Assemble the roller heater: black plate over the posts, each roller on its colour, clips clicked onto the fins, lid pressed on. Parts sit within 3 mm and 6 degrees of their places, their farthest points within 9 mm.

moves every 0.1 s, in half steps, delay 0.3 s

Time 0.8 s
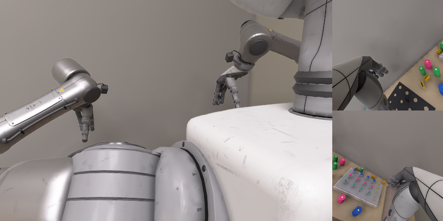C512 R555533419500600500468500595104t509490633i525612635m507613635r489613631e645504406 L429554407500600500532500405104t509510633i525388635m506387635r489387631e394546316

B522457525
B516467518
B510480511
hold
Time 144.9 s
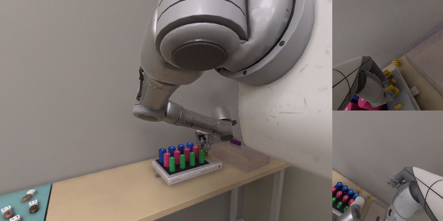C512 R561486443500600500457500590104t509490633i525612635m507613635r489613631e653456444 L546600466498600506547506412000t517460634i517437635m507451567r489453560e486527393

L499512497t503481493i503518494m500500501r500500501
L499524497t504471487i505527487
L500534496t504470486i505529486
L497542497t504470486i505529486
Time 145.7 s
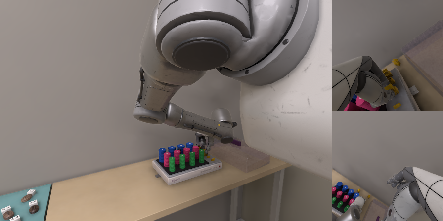C512 R562485442500600500457500590104t509490633i525612635m507613635r489613631e653456444 L546601465498600508547508412000t517458633i518438635m507451568r489453561e487529392

L496502498t503471487e498494504
L497494497t503471487
L498492495t503470486
Lt503470486
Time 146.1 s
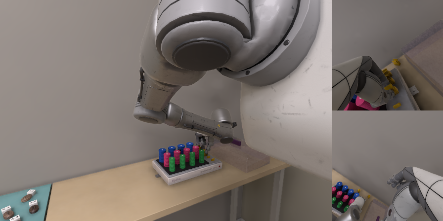C512 R561486443500600500457500590104t509490633i525612635m507613635r489613631e653457444 L546601465498600508547508412000t517458633i518439635m507451568r489453560e487528392

Lt503470486
L499494497t503470486
Lt503470486
Lt503470486
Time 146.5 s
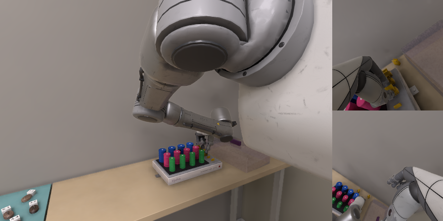C512 R561486443500600500457500590104t509490633i525612635m507613635r489613631e653456444 L546601466498600506547506412000t517459634i518438635m507451567r489453560e486528393

Ri499500500m500493500r500499500 Lt503470486
Ri496500500m499472494r499479500 Lt503470486
Ri493500500m499446474r499445485 Lt503470486
Ri493500499m500445451r500436458 Lt503470486
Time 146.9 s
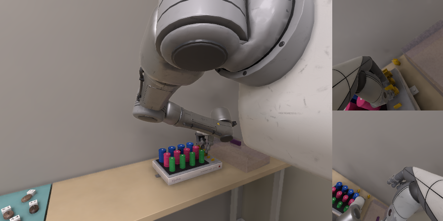C512 R561486443500600500457500590104t509490633i525612635m507613635r489613631e653456444 L546601466498600506547506412000t517459634i518438635m507451567r489453560e486527393

Rm501466457r501455444 Lt503470486
Rm501489476r502484456 Lt504470486
Rm501497492r501498480 Lt504470486
Rm500499494r501500494 Lt504470486
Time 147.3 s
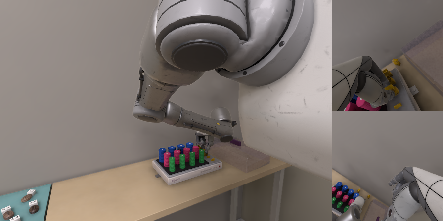C512 R561486443500600500457500590075t509490633i518609635m506552599r488550604e653456444 L546601466498600506547506412000t517459634i518438635m507451567r489453560e486527393

R497500497t501504501i500501500r500500498 Lt503477490i504522490
R497510503500504500500t501507501i499498500 L497496497t501492497i501508497
R493522512500508500500t502510501i500494500 L497498497t500501500i501500500
R489546528500514500500t502510500i500491500 Li500499500
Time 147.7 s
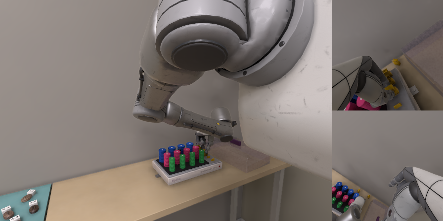C512 R561486443500600500457500590071t509490633i517608636m507547582r489543572e653456444 L546601466498600506547506412000t517459634i518438635m507451567r489453560e486527393

R483568543502520501500t502510500i500490500
R477584556502524501500t502509500i500490500 L499500497t500500499i500499500
R476590559502526501500t502510500i500490500 L499498497t500502500i500497500
R477592562504528500500t502510500i500491500 L499494497t500503500i500496500
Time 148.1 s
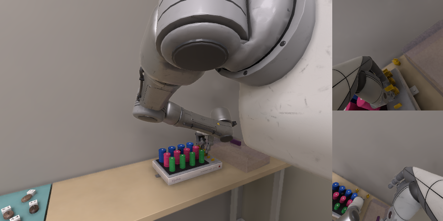C512 R560492448500600500464500593055t511502634i517600636m506547580r489543571e651458445 L546601465498600506547507412001t517461634i518437635m507451567r489453560e486527393

R477592562504528500500t502510500i500491500 L499488497i499495500
R478592560504528502500t502509500i500490500 L497470497i499495500
R478592560504528502500t502508500i500489499 L493450495i499496500
R477592562504528502500t501507500i500489499 L479430489t500501500i500499500m500500502r500501502e464464505
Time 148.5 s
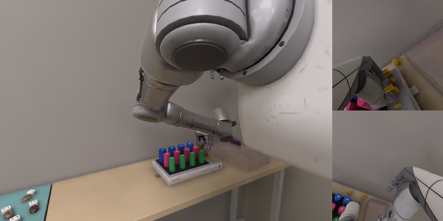C512 R556511461500600501482499598037t513514634i516588636m506547580r489543571e646467449 L546600465498600506547506412004t516463634i518436635m507451567r489453560e486527393

R477592562504528500500t501507500i500494500 L460420482501500498500i500501500m500501505r500501505e444452501
R477592562504528500500t502509500i500496500 L431428472t500502500m500503506r500501506e421456487
R475592561504528500500t501503500i500496500 L411448464499500497500m500500506r500501506e406468470
R475592561504528502500t501503500 L399472461497500497500m500500503r500501505e401478457
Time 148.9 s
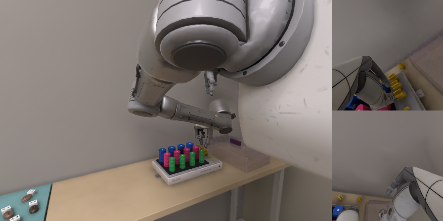C512 R551530474500600501501499600021t514524634i517575635m507547580r489543571e639478453 L543590465498600507547507412007t516465634i517431635m507451568r489454561e482523393

R478592560504528502500t500503499i500496499 L396484459498500495500m500500502r500502505e402480449
R480596559504526500500t501514496i501486496m500500497r500500498 L392492458498500495500m500500502
R481598553504524500500t500501500i499499500m501500500r500501500 L393492456497500497500m500500502
R483602543502520501500t500505499i501496499m500500499r500500499 L394492457497500497500m500500502e414480430
